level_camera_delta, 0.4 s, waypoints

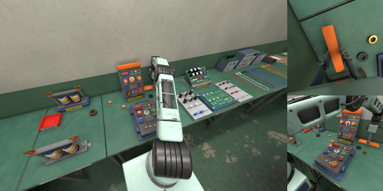R 95 650 761, -1 100 -1, 29 -1 -96, 34. Base. Camera 681, 0 72 69, 100 0 0

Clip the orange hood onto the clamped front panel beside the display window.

R501496499500500500485 B500500500
